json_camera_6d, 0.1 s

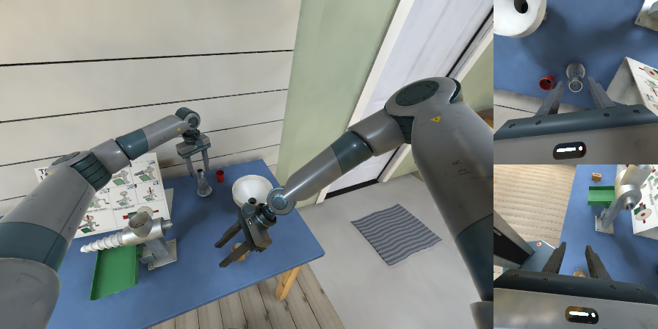R -76 274 533, -66 70 27, -34 -60 72, 50. L -215 32 797, 0 77 64, -74 43 -52, 62. Base. Camera 689, 0 -76 -64
{"right": {"position": [-0.076, 0.274, 0.533], "rotation": [-0.664, -0.386, -0.640, -0.344, -0.602, 0.720], "gripper": 0.050}, "left": {"position": [-0.215, 0.032, 0.797], "rotation": [0.675, 0.474, -0.566, -0.738, 0.434, -0.516], "gripper": 0.062}, "base": [0.000, 0.000, 0.000]}

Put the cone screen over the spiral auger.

{"right": {"position": [-0.076, 0.274, 0.533], "rotation": [-0.664, -0.386, -0.640, -0.344, -0.602, 0.721], "gripper": 0.050}, "left": {"position": [-0.215, 0.059, 0.820], "rotation": [0.674, 0.477, -0.564, -0.738, 0.437, -0.514], "gripper": 0.062}, "base": [0.000, 0.000, 0.000]}
